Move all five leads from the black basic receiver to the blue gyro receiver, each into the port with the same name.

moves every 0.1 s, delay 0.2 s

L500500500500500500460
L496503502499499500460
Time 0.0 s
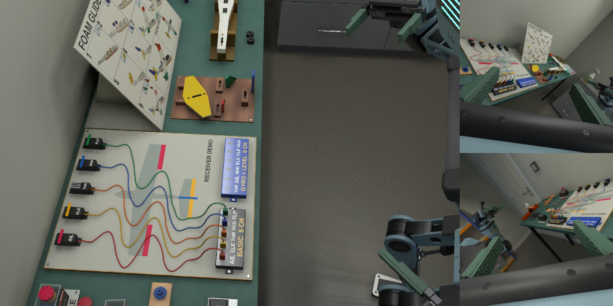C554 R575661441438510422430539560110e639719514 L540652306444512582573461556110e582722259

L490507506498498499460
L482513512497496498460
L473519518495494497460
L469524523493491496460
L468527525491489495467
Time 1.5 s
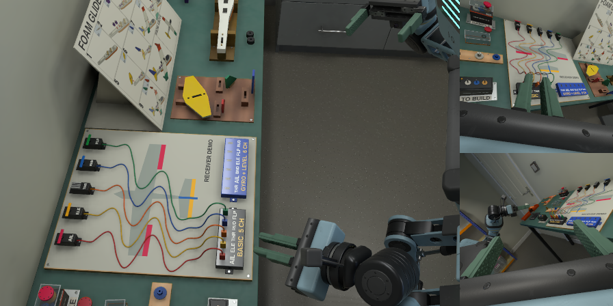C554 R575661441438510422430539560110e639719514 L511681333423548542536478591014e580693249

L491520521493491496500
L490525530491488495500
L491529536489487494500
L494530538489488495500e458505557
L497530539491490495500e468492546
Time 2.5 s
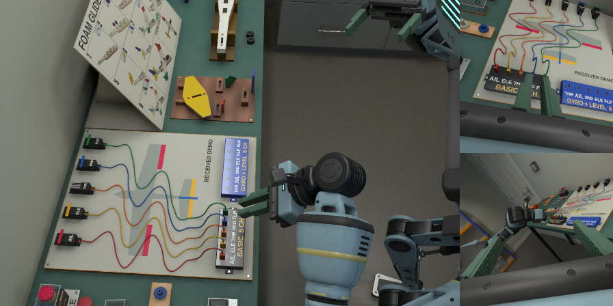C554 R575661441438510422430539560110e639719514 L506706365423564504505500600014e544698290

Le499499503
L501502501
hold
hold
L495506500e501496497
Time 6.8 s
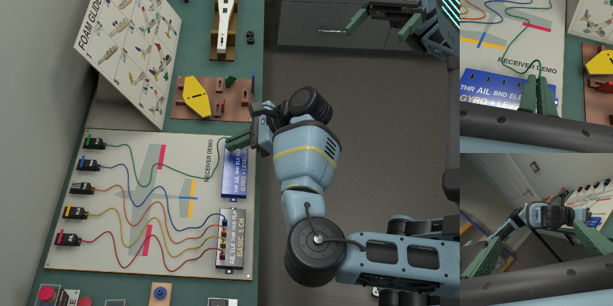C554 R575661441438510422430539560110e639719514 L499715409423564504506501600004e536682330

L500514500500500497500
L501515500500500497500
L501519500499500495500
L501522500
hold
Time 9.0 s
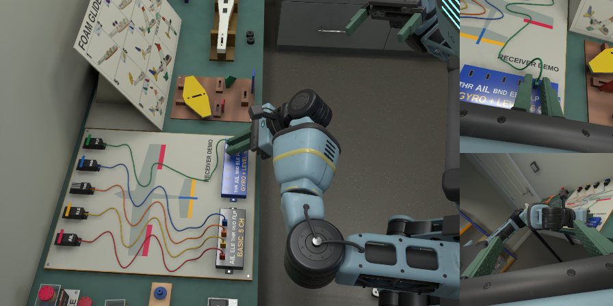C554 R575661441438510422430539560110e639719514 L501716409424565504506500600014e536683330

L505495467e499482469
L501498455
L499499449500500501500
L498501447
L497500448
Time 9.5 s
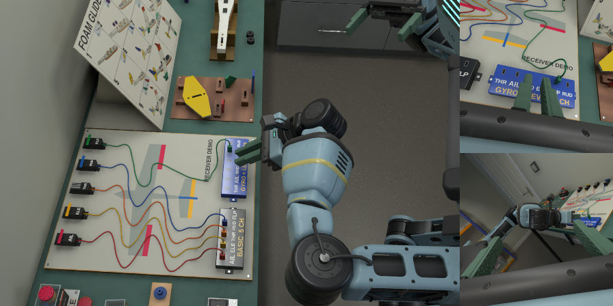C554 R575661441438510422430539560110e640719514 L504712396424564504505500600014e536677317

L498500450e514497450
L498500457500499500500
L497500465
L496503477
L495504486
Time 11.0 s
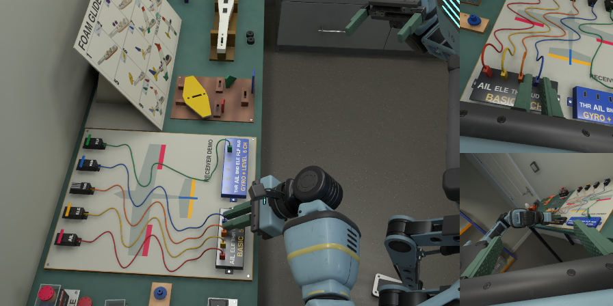C554 R575661441438510422430539560110e640719514 L497717361423564503505501600014e545680283

hold
L500500500500500500485
hold
hold
hold
hold
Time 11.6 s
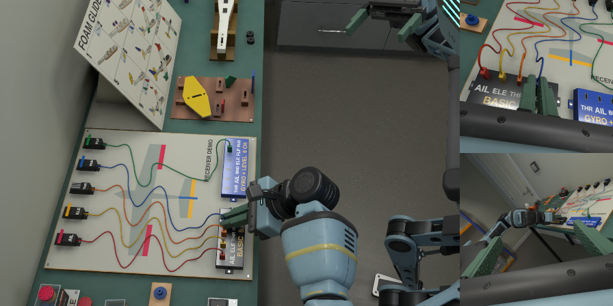C554 R575661441438510422430539560110e640719514 L497718362423564503505501600005e545681283

hold
L500492500
L500484500
L500476502
L501476506e497487507
L502481518e492487518
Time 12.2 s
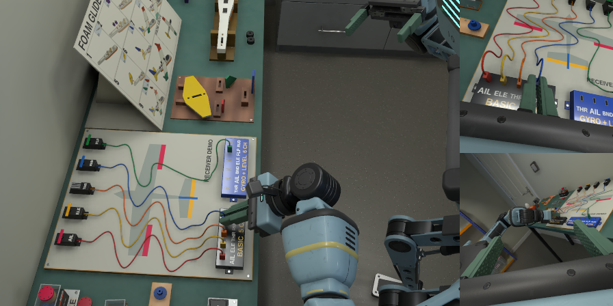C554 R575661441438510422430539560110e640719514 L497712362423564503505501600004e545678283

L503488531e487492530
L504494543e485493541
L505499548
L505499551
L506503551
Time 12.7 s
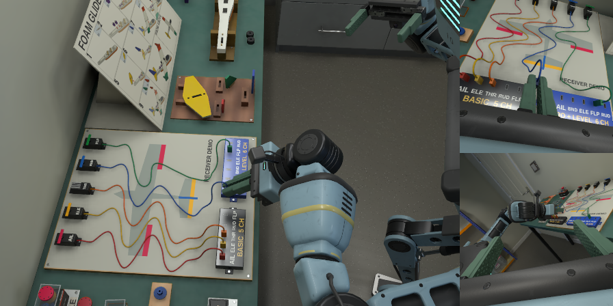C554 R575660441438510422430539560110e640719514 L498705380423564503505501600004e539673301

L505500551
L505500550e499496551
L505502547
L504506541
L500514528
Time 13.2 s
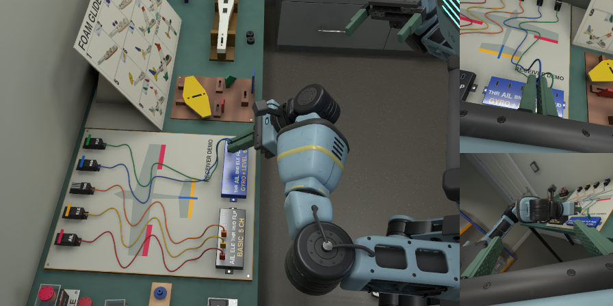C554 R575661441438510422430539560110e640719514 L500706404423564503505502600004e536673323

L497518516
L496517507
L497514502
L499508500
hold
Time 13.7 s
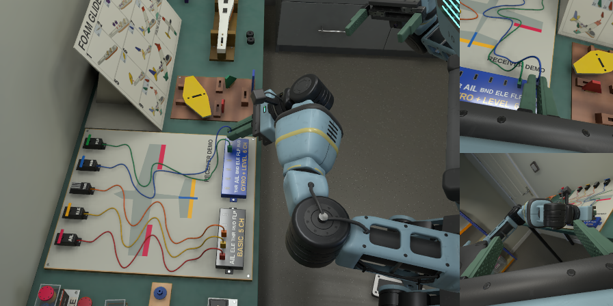C554 R575661441438510422430539560110e639719514 L500713415423564503505501600004e537677337

L500500500500500499500
hold
hold
L500501501
L500502501
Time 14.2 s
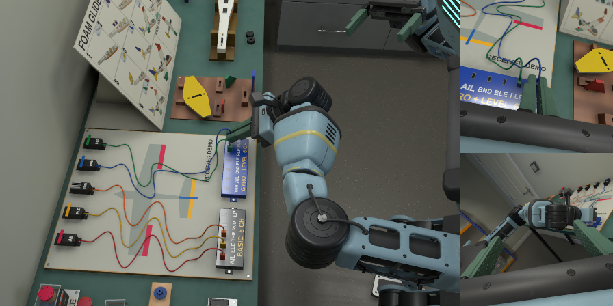C554 R575661441438510422430539560110e639719514 L499715415423564503505501600004e537678337

L500505500
L501508500
L501511500500500498500
L501514500500500497500
L501515501500501496500
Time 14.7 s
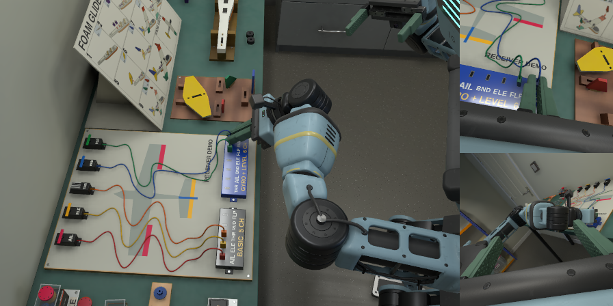C554 R575661440438510422430539560110e639719514 L499717415423564503505501600004e537679337

L501519501499501495500
L501522501499500494500
hold
L501517500499501495500
L501511500499501497500
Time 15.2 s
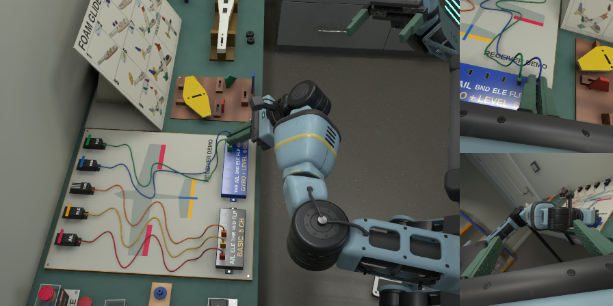C554 R576661440438510422430539560110e640719514 L499717415423564503504501600004e537680337

L500505501499501498500
L500499501500500499500
L500498501
L500498501500500500500
hold
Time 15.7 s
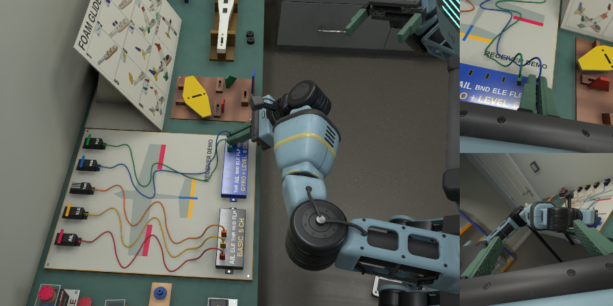C554 R575661441438510422430539560110e639719514 L499717415423564503505501600004e537680337

hold
L500499500
L500500500501501501510
hold
L500500500500500500500
L500501500
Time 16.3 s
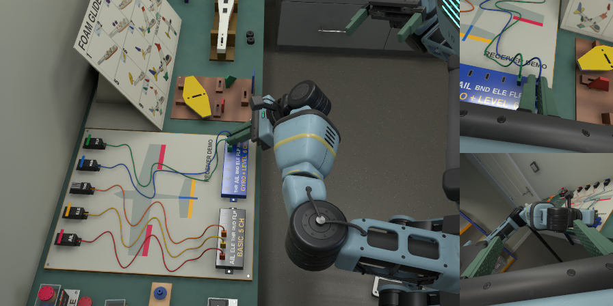C554 R575661441438510422430539560110e640719514 L499717416423564504506501600014e537680337

L501500500
L506495500
L512490498
L513489490
L510491480e497491482
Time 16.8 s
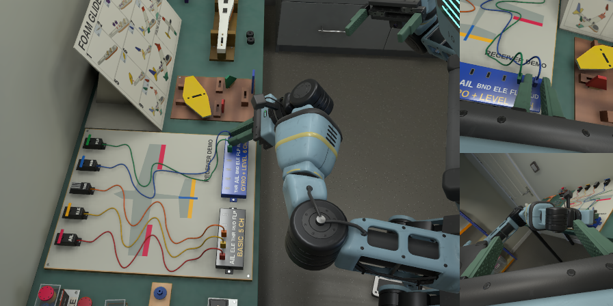C554 R575661441438510422430539560110e639719514 L502715415423564503505501600014e537679337

L504495466
L499498455
L497499448500500499500
L497500446
L497500446500500499500e507498445
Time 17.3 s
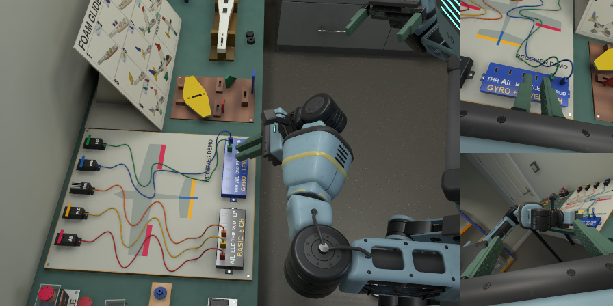C554 R575661441438510422430539560110e639719514 L504712399423564504505501600014e536677324

L497500447500500499500e511497445
L497499447e515500447
L497500449500500499500e519501447
L496500456
L496501465
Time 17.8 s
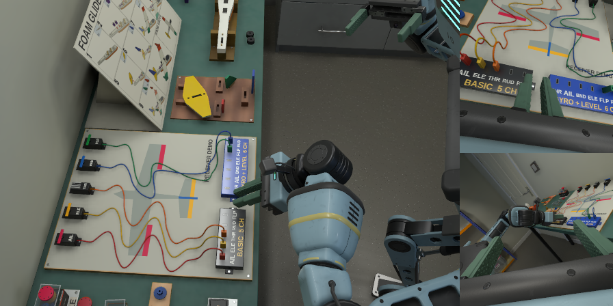C554 R575661441438510422430539560110e639719514 L503712367425566504506500600014e543677288

L495503476
L494503486
L496503493
hold
L500500500
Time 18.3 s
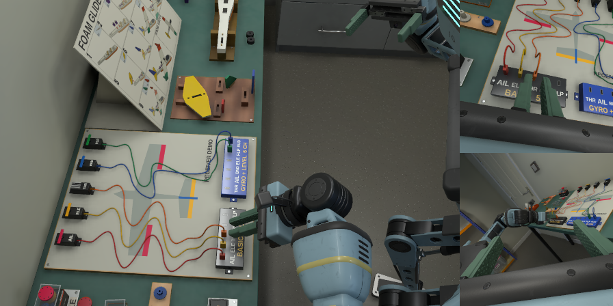C554 R575661441438510422430539560110e640719514 L501713355425566504506500600014e549678276

hold
L499500500
L494505500499499499500
L490509501
L489510501
L491508501
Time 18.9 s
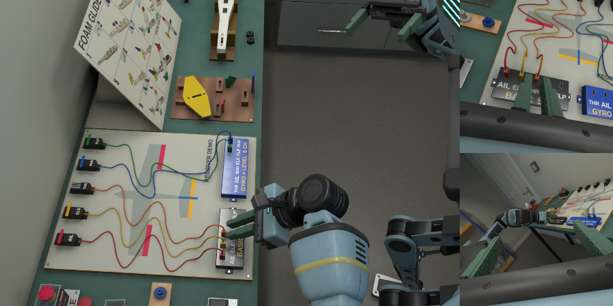C554 R575661441438510422430539560110e640719514 L499715355426567503505501600014e549679277

L495505500
hold
L500500500
L501500500500500500485
hold
L500500500
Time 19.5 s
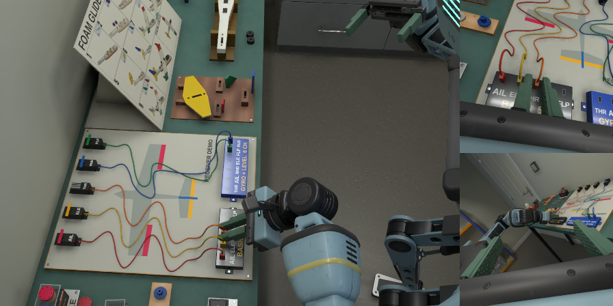C554 R575661441438510422430539560110e640719514 L496718355426567503505501600014e548680277

hold
hold
hold
L500492500
L500485500
L500477502e499487502
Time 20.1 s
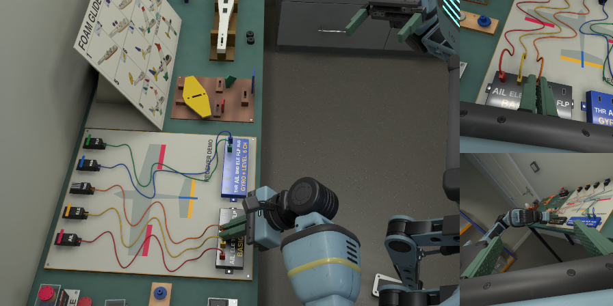C554 R575661441438510422430539560110e640719514 L496718355426567503505501600004e548680277

L501476506
L502480516
L503487528
L505494539
L506498545e483493542
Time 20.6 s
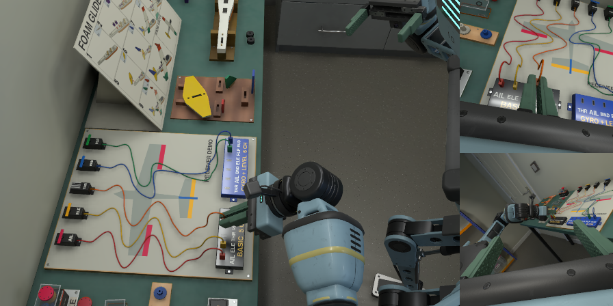C554 R575661440438510422430539560110e639719514 L497707360426567503505501600004e545674284

L505503543
L504507538
L501515526
L498518515
L497517506
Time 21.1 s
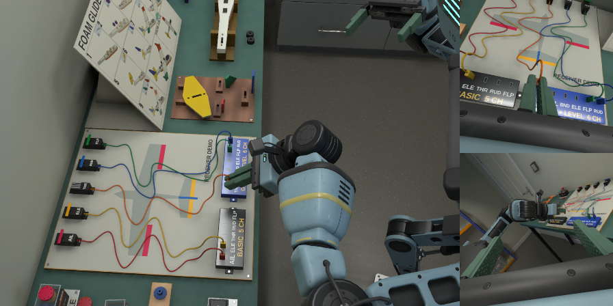C554 R575661441438510422430539560110e640719514 L499707380425567503505501600004e538673302

L497513502
L498507500
hold
hold
L501502500
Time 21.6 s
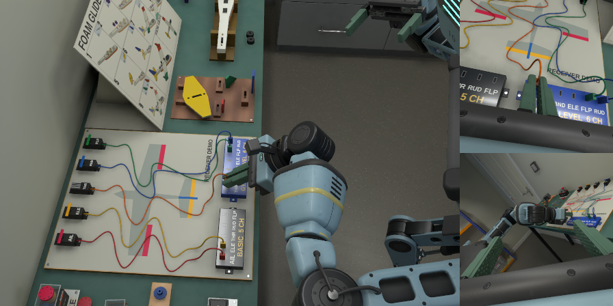C554 R575661441438510422430539560110e640719514 L498714384425566503505501600004e537677306

L501504499
L501507499500500499500
L500508500
L500511500500500498500
L501515500500500497500
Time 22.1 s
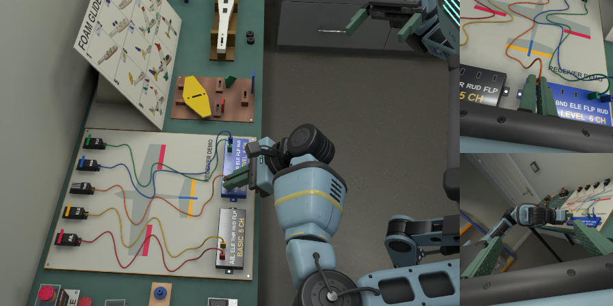C554 R575661441438510422430539560110e640719514 L498716384426567503505501600004e537678305

L501516500500500496500
L502520500499500494500
L502522500
L502523500
L501518500499501495500e500502500
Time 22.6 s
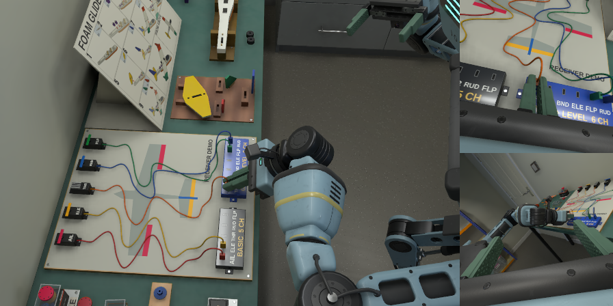C554 R576661440438510422430539560110e640719514 L498718384425567503504500600004e537680305

L501512500499501496500
L501505500499501498500
L501500500499501499500
L501499500
hold
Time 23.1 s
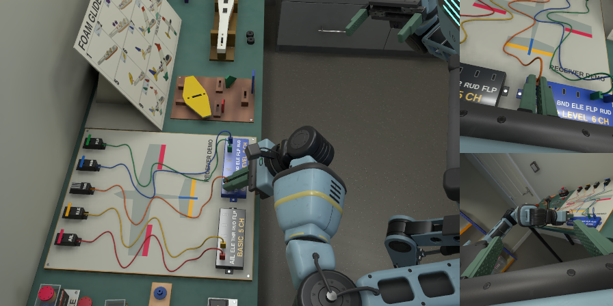C554 R575661441438510422430539560110e640719514 L498718384425567503505501600004e537679305

hold
L501500500
L501501500500500500510
hold
hold
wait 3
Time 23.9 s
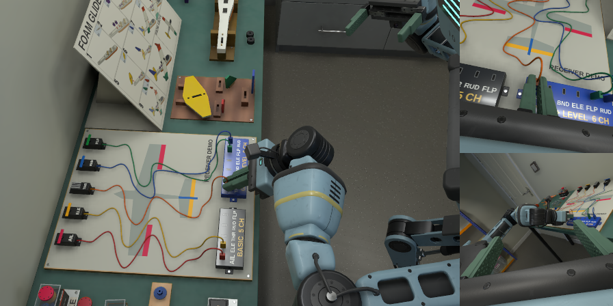C554 R575661441438510422430539560110e640719514 L498718384425567503505501600004e537679305

L500499500
L505494500
L511489498
L513488491
L510490481
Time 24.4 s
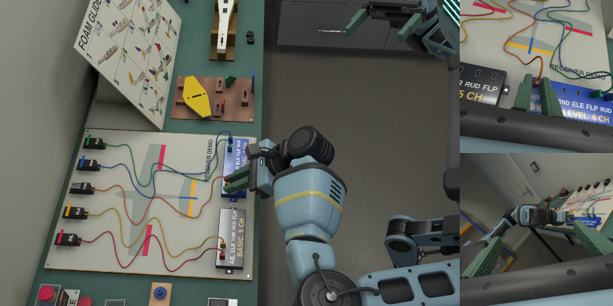C554 R575661441438510422430539560110e640719514 L500716384426567503505501600014e537678305

L504494468500500501500
L500497457e513498456
L498499451500500501500e519497449
L498499451
L498498457501500501500
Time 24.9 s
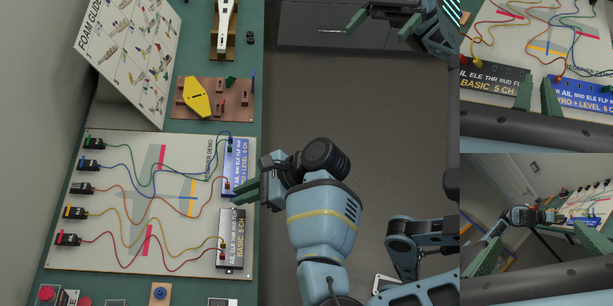C554 R575661441438510422430539560110e639719514 L503713368425566503506501600014e543677287

L498503465
L495503476
L494504486
hold
hold
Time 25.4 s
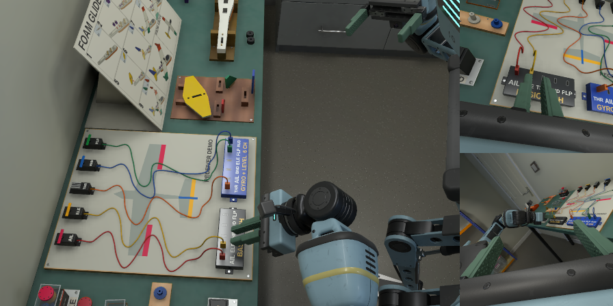C554 R575661440438510422430539560110e640719514 L501713349425566504506500600014e553678270

L500500500
hold
L499501500
L494505501
L489509501499499501500
L488510501
